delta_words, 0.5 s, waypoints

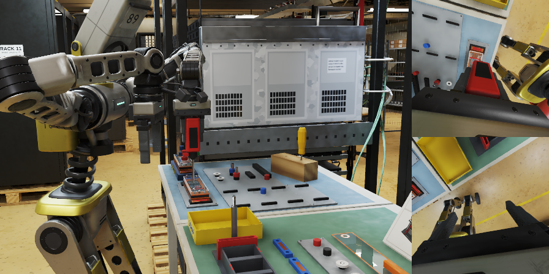R -130 194 912, 0 100 0, -9 0 -100, 110. L -46 220 1233, 0 100 0, -98 0 -19, 42. Base. Camera 424, 0 17 98, 100 2 0

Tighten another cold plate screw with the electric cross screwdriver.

R right 0 L right 1 down 12 close 10 B500500500
